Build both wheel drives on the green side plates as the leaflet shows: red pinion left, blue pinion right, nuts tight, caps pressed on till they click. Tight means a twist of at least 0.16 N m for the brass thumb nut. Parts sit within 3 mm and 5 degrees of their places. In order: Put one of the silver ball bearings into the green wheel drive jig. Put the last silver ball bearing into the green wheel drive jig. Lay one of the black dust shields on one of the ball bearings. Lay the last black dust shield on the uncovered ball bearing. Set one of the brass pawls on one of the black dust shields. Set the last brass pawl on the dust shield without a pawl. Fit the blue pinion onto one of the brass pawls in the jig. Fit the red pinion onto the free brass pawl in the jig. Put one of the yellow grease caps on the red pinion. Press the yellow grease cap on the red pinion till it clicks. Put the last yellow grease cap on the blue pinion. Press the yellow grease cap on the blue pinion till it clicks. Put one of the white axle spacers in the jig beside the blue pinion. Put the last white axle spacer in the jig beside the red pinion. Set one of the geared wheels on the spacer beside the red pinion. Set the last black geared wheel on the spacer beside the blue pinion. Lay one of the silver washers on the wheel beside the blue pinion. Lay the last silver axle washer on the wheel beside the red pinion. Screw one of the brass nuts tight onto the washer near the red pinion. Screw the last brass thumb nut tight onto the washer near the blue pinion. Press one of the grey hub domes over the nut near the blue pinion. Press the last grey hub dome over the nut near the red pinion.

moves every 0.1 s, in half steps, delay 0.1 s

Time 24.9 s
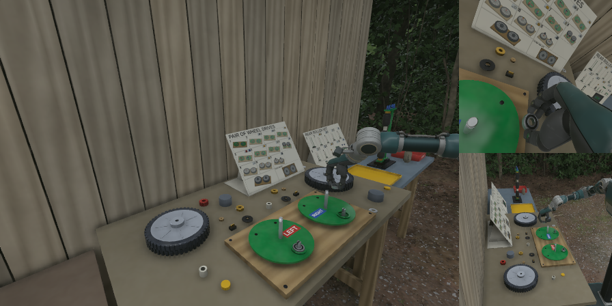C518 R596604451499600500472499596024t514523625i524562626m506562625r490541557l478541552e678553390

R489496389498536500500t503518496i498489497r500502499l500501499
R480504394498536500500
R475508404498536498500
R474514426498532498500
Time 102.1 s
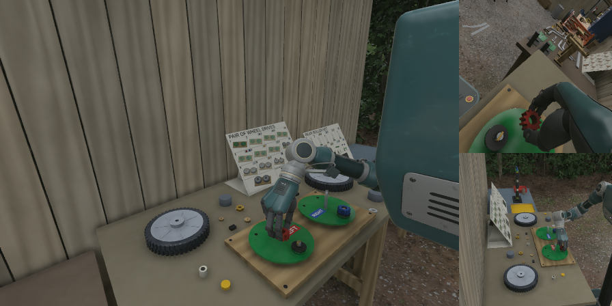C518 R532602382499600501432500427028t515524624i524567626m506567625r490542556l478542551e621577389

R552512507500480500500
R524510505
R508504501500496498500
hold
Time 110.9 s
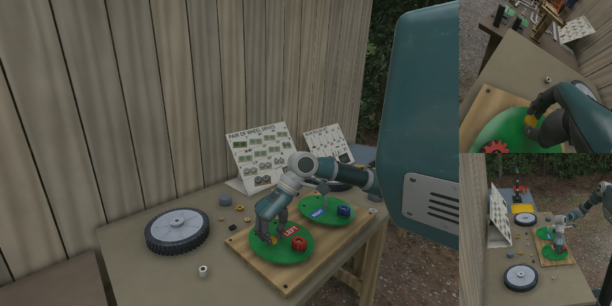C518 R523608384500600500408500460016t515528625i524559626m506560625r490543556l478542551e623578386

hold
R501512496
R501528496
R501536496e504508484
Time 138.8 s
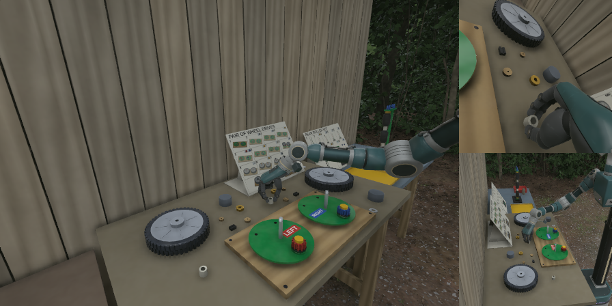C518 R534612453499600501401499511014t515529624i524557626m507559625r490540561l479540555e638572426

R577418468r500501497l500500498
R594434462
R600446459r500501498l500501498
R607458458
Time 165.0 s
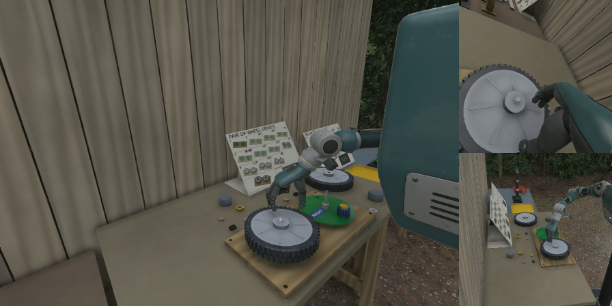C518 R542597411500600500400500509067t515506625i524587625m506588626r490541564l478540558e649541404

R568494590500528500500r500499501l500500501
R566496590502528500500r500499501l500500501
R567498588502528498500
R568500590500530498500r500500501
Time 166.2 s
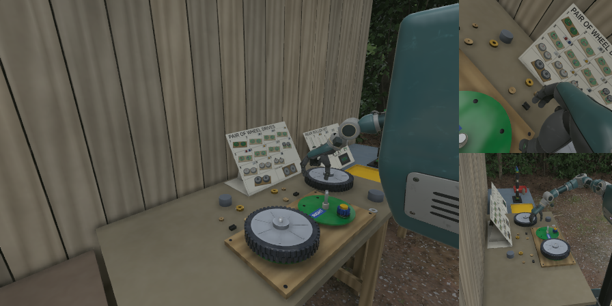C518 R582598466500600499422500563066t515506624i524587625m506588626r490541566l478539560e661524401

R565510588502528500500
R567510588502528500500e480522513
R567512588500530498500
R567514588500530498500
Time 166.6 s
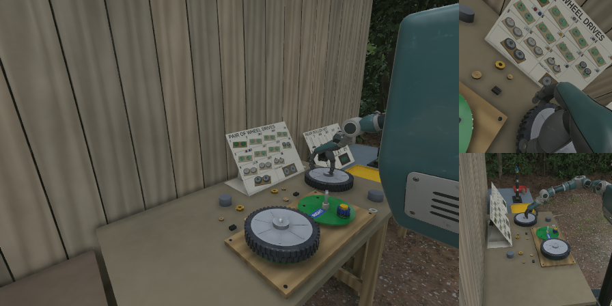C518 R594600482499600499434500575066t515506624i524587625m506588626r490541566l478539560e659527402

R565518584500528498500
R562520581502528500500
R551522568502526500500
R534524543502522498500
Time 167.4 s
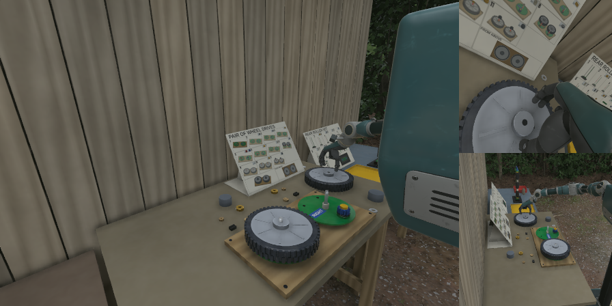C518 R611608507499600500460500592066t515506624i524587625m506588626r490541566l478539560e646538408

hold
hold
hold
R499496496
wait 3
R499512496t500505500i500494500m500495500
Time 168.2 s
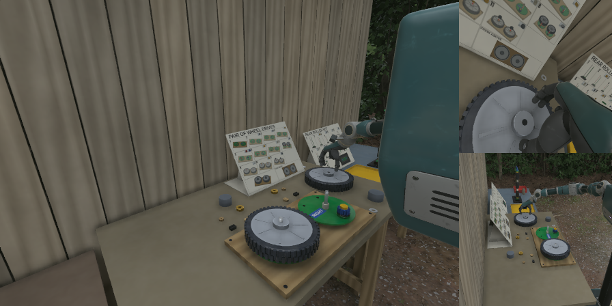C518 R611607507499600500460500592066t515506624i524587625m506588626r490541566l478539560e646538408

R499528496
R497536495m500495500
R497528495t500504500i500495500m500495500
R499516496t500504500i500495500m500495500
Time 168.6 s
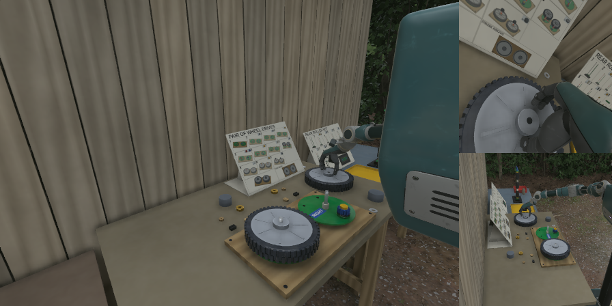C518 R611613507499600500460500592056t515511625i524582625m506582626r490541566l478539560e644541409

R501506496t500504500i500495500m500495500
Rt500504500i500495500m500494500
Rt500504500i500495500m500494500
Rt500504500i500495500m500494500
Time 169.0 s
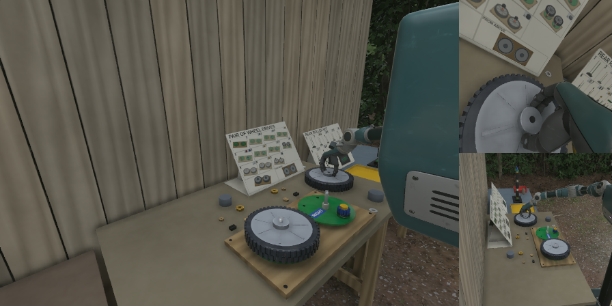C518 R611615507499600500460500592045t515516625i524576625m506575626r490541566l478539560e643542409

Rt500499500i500501500m500494500
Rt500506499i499497499m500497498
Rt501519497i499491499m500492497r500500497l501500498
Rt502530492i498485497m500487495
Rt503531492i498485497m500485495l501500497
Rt503532491i498483496m500483495r500500497
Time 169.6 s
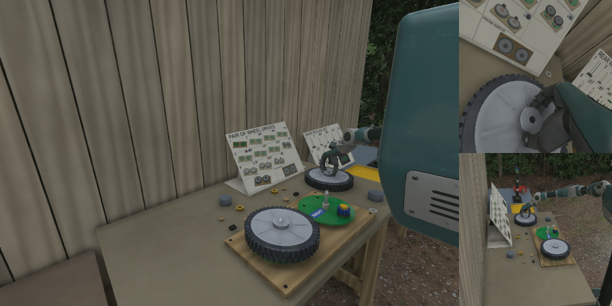C518 R611615507499600500460500592041t515518624i524574625m506573625r490541564l479539558e643542409

Rl500500498
Rr500500497l500500498
R499494496r500500497l500500498
R499480494500498500500
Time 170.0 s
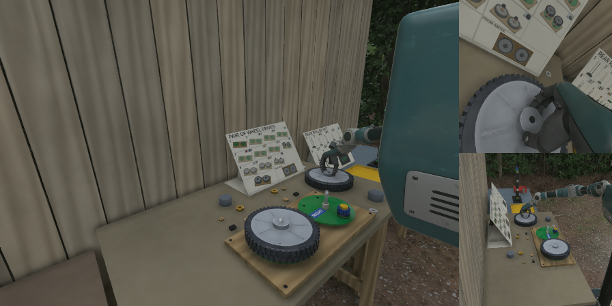C518 R611615507499600500460500592040t515518624i524574625m506572626r490540561l479540555e643542409

R497458492500496500500r500501497l500501498
R492426483500494500500
R488400470500494500500
R480396451502492500500r499501498l500501498
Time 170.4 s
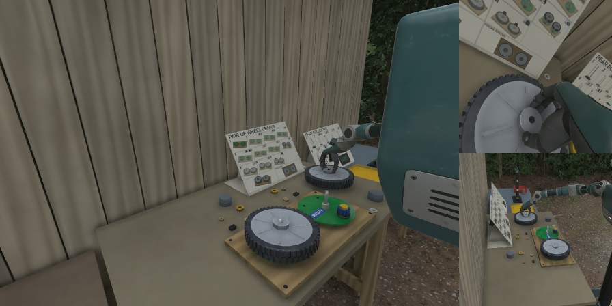C518 R611609506499600499458500591040t516518624i524574625m506572626r491541558l479540553e646539408

R473404434502492500500
R465422418500492500500
R460434412498492500500
R456448405498492500500
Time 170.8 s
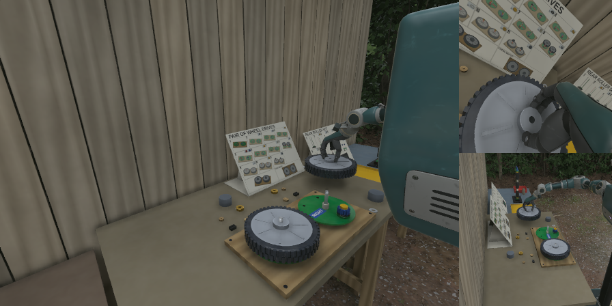C518 R606590492500600500453500588040t516518624i524574625m506572626r490542556l478541551e661521401

R455456401500492502500
R455464399500492502500
R454472397500492502500
R454480395498492500500
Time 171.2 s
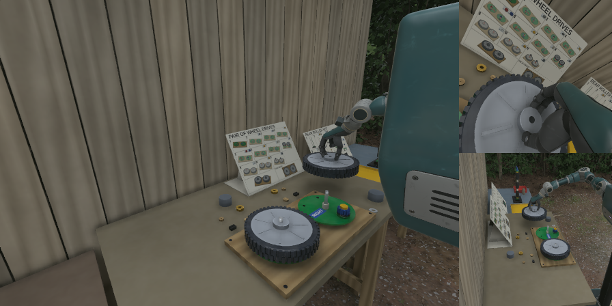C518 R597583473500600500448500586040t516518624i524574625m506572626r490542556l478541551e667506396

R454484395498492500500e511466481
R454490395498492500500
R454496395500492502500
R455502399500490500500
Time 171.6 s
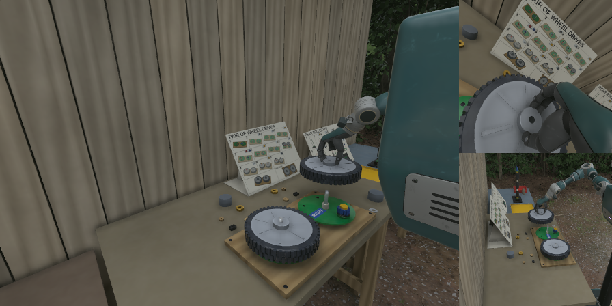C518 R588581453500600500444500583040t516518624i524574625m506572626r490542556l478541551e669500393

R458508407500490500500
R469514431498492500500
R480516455
R491510477
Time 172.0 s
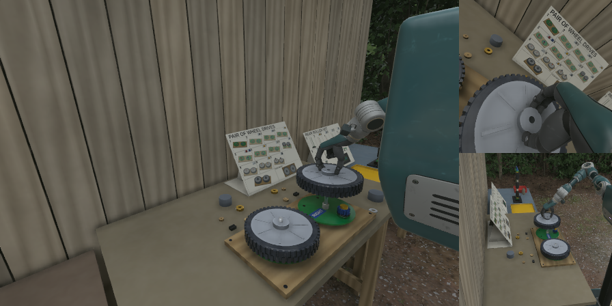C518 R581583437500600501439500580040t516518625i524574625m506572626r490542556l478541551e668502393

R495502489500498500500
hold
hold
R501494496
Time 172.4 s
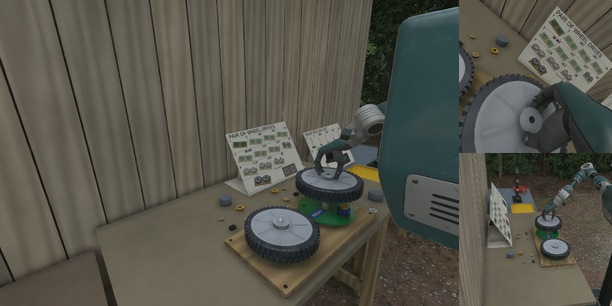C518 R581585436500600500439500579040t516518625i524574625m506572626r490542556l478541551e668502393

R501500496
R500510498
R500516498
R500518498
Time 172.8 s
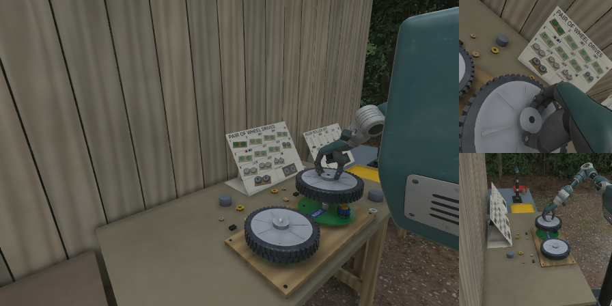C518 R581587436500600500439500579040t516518625i524574625m506572626r490542556l478541551e668503394

R499516496
R499512496
R501510496
R501512496
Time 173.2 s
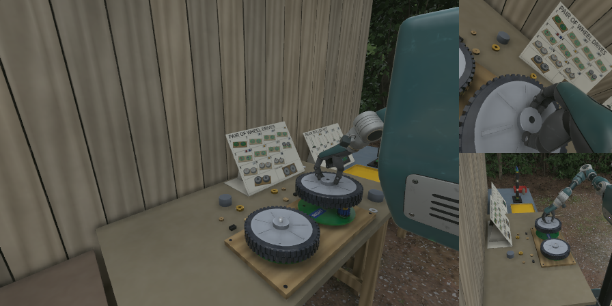C518 R581590436500600500439500579040t516518625i524574625m506572626r490542556l478541551e668505395

R501520496
R501532496
R501538496
R501538496
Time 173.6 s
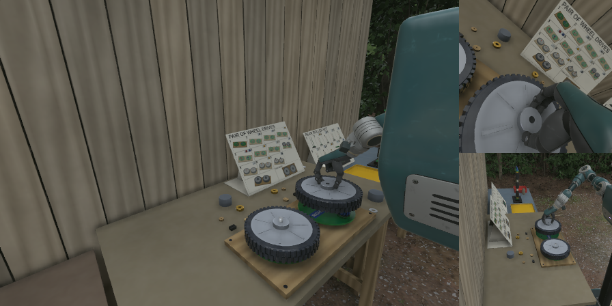C518 R581596436500600501439500579040t516518624i524574625m506572626r490542556l478541551e667509396

R499532496
R501522496
R501512496
hold
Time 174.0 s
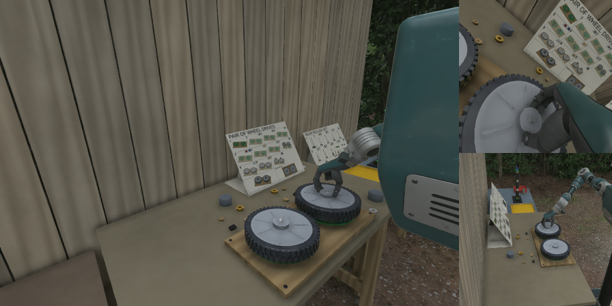C518 R581602436500600500439500579040t516518624i524574625m506572626r490542556l478541551e666513397

hold
hold
R501502496t501525494i499487498m499488496r500501500
R501504496t500508499i500496500m500496499
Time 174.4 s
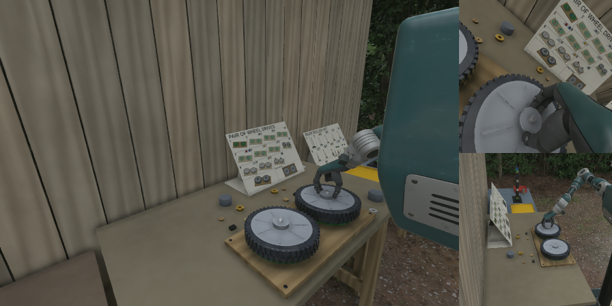C518 R581603436500600501439499579040t516518624i524574625m506572626r490542556l478541551e666514397

Rt500499500i500501500m500501500r500499500
R501500496t500499500r500499500
Rt500498500i499502500m500501500
R501498496t500498500i500502500m500502500
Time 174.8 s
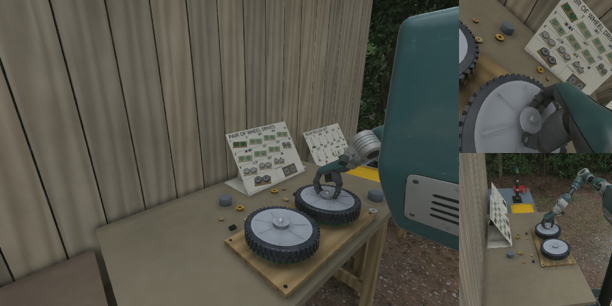C518 R581604436500600501439499579044t516516625i524576626m506574626r490541556l478541551e666514397

R498488498t500495500i500505500m500507500r500500501l500499501
R498476498t500497500m500507499r500499502l501498503
R498476500t499499500i500502500m500504499r500499506l501498505
R498484498i499499500m500500499r500499505
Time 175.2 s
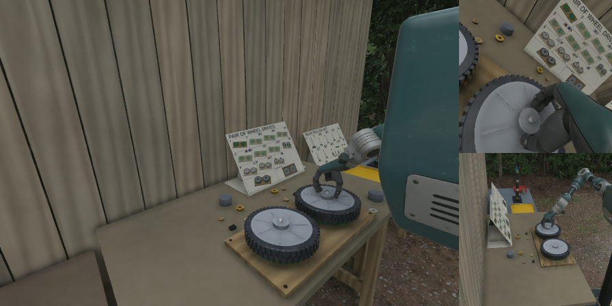C518 R581602436500600500439500579052t516513625i524580626m506580626r490541557l478540552e666513397

Rt499501500
Rt500501500r500500502l500500502
Rr500500502
Rr500500502l500500502
Rr500500502
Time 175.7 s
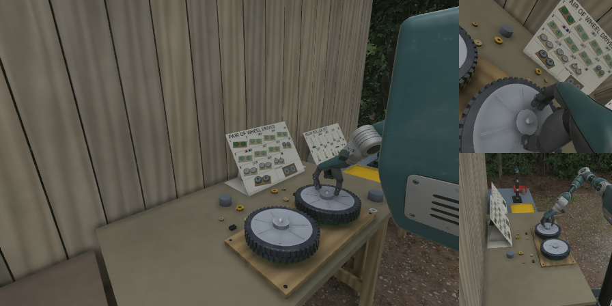C518 R581600436500600501439500579051t515514625i523579626m506580625r490540563l478539558e666512397

Rr500500502l500500502
Rr500500502
R500500498
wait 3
Ri500501500m500499500
Rt500494501i499508501m500490497
Rt500485501i496517501m499471479
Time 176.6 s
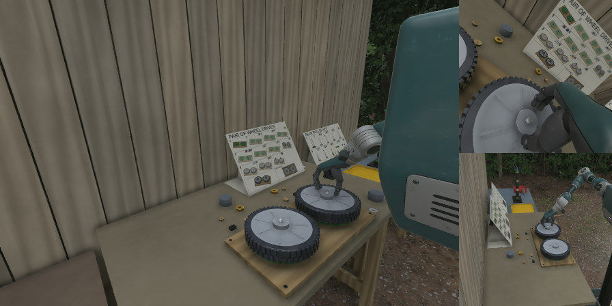C518 R581600436500600500439500579051t515514625i523580626m506579625r490540566l478539560e666512397

Rt500478499i494523499m500466460
Rt500480498i493518497m500477460
Rm501491473
Rm501498487
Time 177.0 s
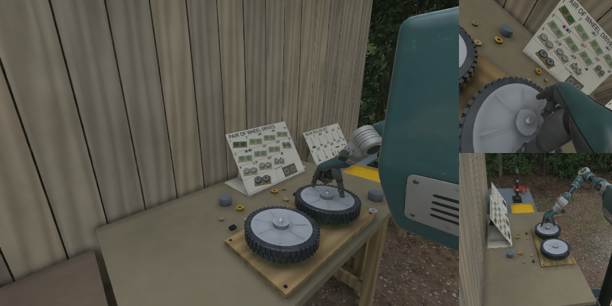C518 R581600436500600500439500579068t515491624i517604624m506545584r490540566l478539560e666512397

Rm501499494
Rm500500496
R506494499500504500500t500509501i500495501
R520482499500510500500t500515501i500490501
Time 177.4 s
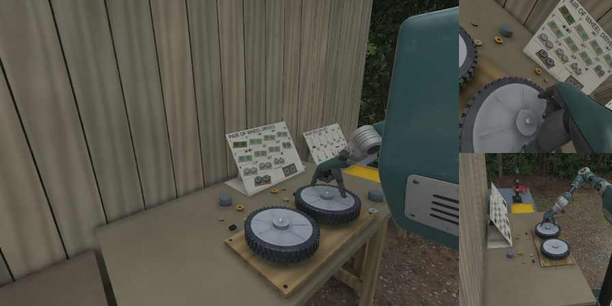C518 R581600436500600500439500579069t515490623i515604624m506544575r490540566l478539560e666511396

R544476502500516500500t500515499i500488501
R574478506500520500500t500511494i500486495
R596490507500522500500t500511488i500486488
R608502509500524500500t501511484i501487483
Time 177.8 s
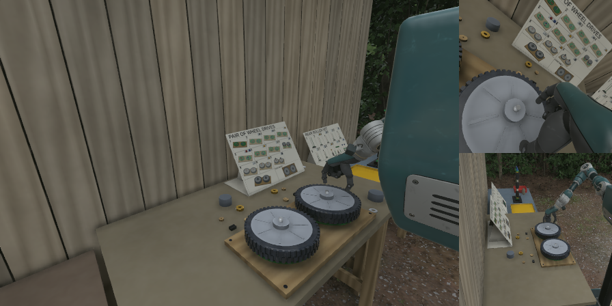C518 R591597437500600500448500586045t515506621i515588623m506544575r490540566l478539560e668503394

R610514509500524500500t501509494i500496497l501500500
R608526511500524500500t500509498i501491496m500500497r500500498l501500498
R602542510500524500500t500501498i500499498m501500500r500500501l501500500
R592560508500524500500t500505497i501493495m500500499r500500499l500500499
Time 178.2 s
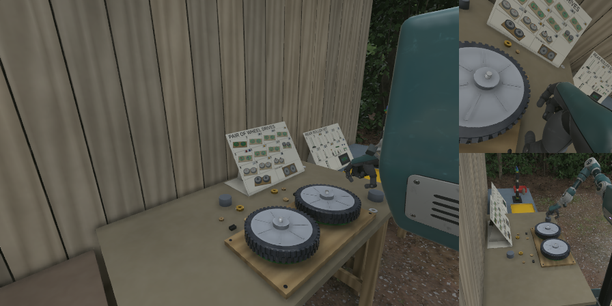C518 R615602440499600501465499594026t516519611i516575611m506544573r490540565l479539559e671492386

R576574506500524500500t500511496i501490496m500500497r500500497l500500498
R556584504500524498500t500497498i500502498m500500501r500500501l500500501
R532580502500522498500t500495498l500500501
R514562500502518498500r500500502
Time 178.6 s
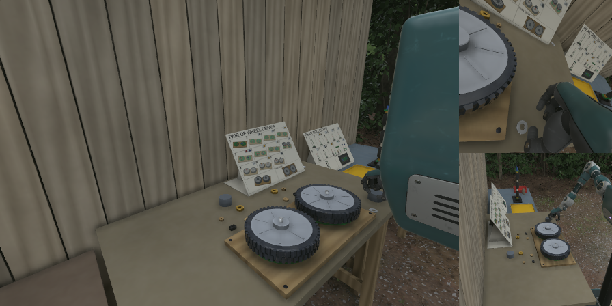C518 R628617442499600501481499598025t516519607i516575608m506544573r490540566l479539559e671501389

R504538501502514498500
R500516498
hold
R498498498500500500500
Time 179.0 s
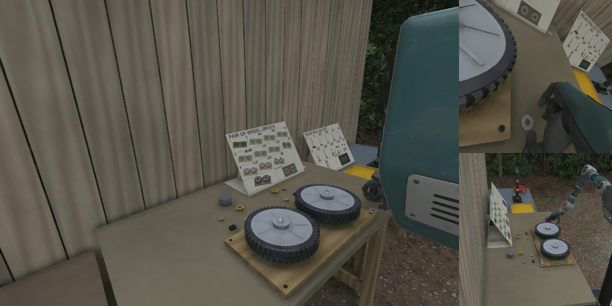C518 R628623442500600502487498599029t516516607i516578608m506544574r490540566l479539559e670506391

R498498498
R498500498t500502500i500497500
R498514498t500505500i500495500
R500530500t501505500
R500538500t501504500i501495500
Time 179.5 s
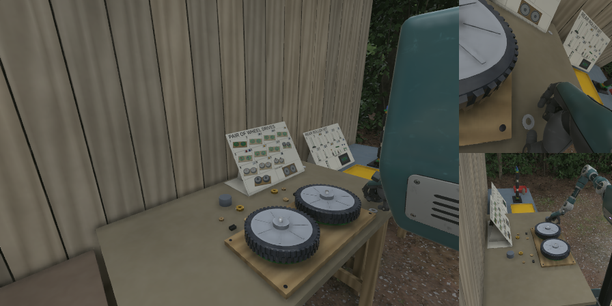C518 R628625442499600501487499599023t516520607i516573608m506544574r490540566l479539559e670508392

R500532500t501503500i501495500
R498520498i500495500
Ri500495500
R501502496t500503499i500495500
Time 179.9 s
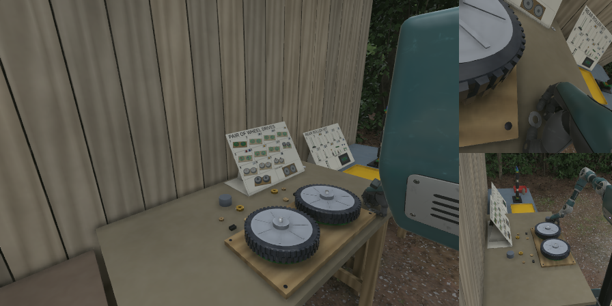C518 R628630442499600502487498599018t517523607i517569607m506544574r490540566l479539559e668511394

Rt500503500i500495500
R500502498t500504500i500495500
Rt501504500
Rt501500500i500499500
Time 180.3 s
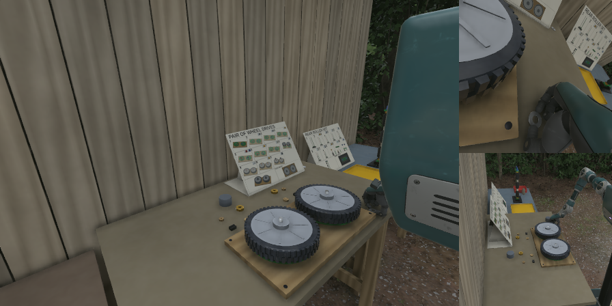C518 R628630442499600502487498599013t517525606i518564607m507544574r490540566l479539559e668511394

Rt500502499i500497499m500500498r500500499l500500499
Rt500504498i501495498m500500497r500500497l501500497
Rm500500497
Rm500500497r500500497
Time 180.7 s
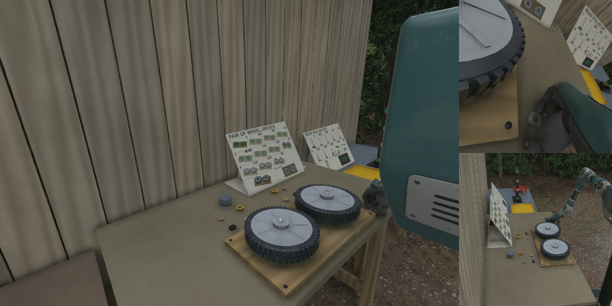C518 R628630442499600502487498599013t517526607i518564607m507544572r490540564l479539558e668511394

R498492498500496500500m500500497r500500497l501501497
R498472498500490500500
R490442499500484500500m500500497r500500497
R478414495500480500500m500500497r500500497l500500498
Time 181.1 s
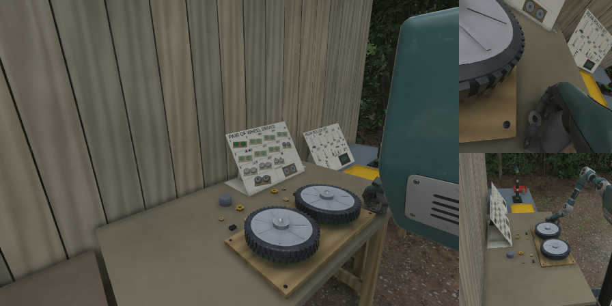C518 R628627442499600501483499598012t517527607i518565608m507544569r490540561l479540555e669510393

R459400492500478500500
R439402490500476500500m500500497r500501498l500500498
R419416489500476500500
R403432489500476500500
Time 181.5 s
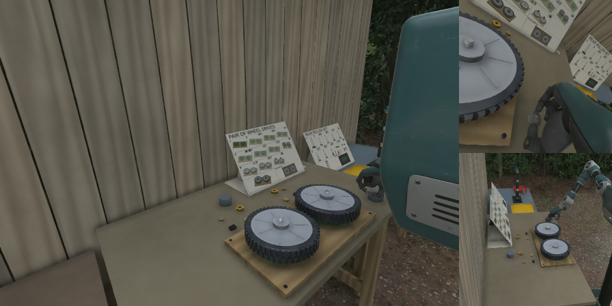C518 R619608441500600501468499595012t518527607i518565608m507544565r491540558l479540552e672498387

R393448487500476500500m500501498r499501499l500501499
R387462487500476500500
R385478484500476502500
R387490485500476502500r500501499l500501499
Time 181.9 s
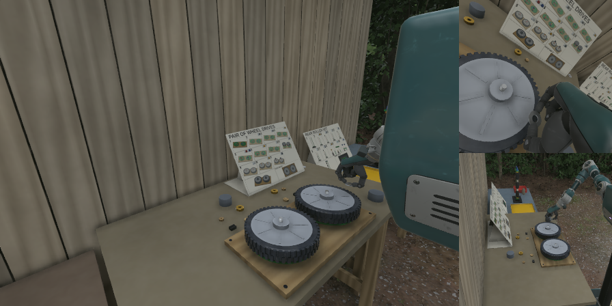C518 R596598438500600501451499587013t518527607i518565608m507545563r490541557l479541551e669499392

R405502487500478500500
R431512491500480500500
R460514495500486500500
hold
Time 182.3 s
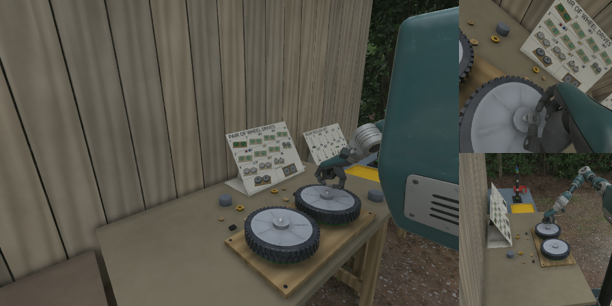C518 R581599436500600500440500580013t518527607i518565608m507545563r490542556l478542551e667509396

R496500497
hold
hold
R501506496
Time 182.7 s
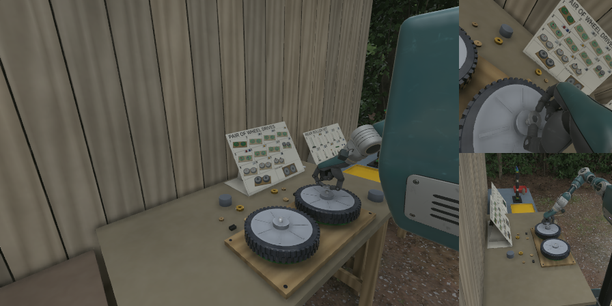C518 R580600436500600500439500579013t518527607i518565608m507545563r490542556l478542551e666512397

R501512494
R501514494
R501510496
R500508498
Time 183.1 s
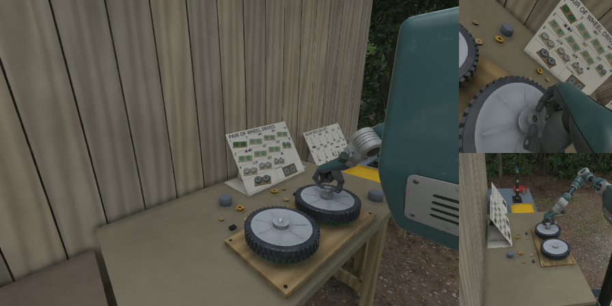C518 R581602436500600500439500579013t518527607i518565608m507545563r490542556l478542551e666513397

R500508498
hold
hold
hold
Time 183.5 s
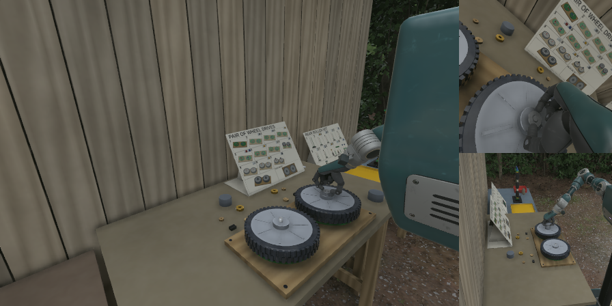C518 R581603436500600500439500579013t518527607i518565608m507545563r490542556l478542551e666514397

R498502498
R498506498t498502498i501493496r500501499
R501508496
R501506496
hold
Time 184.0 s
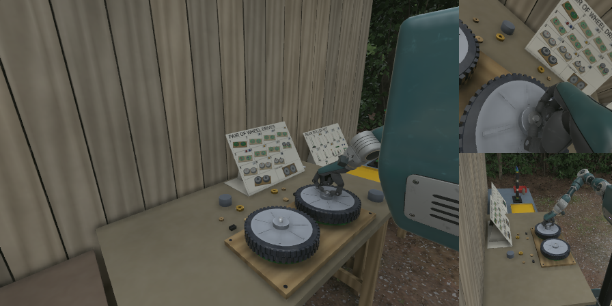C518 R581605436500600500439500579013t517527607i517565608m507545563r490543556l478542551e665515397

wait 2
R500502498t500501499i501497499
R500504498t501500500i500499500
Rt500499500i500501500
Rt499498500i499502500
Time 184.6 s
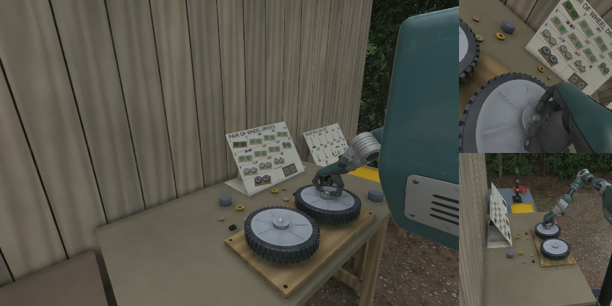C518 R581606436500600500439500579013t517527607i518565608m507545563r490543556l478542551e665515397

Rt499497500i499503500
R498496498t499496500i499504500
R499480496t500492500i499511500m500499504r500499504l500499503
R498460498t499492501i499513500m500498507
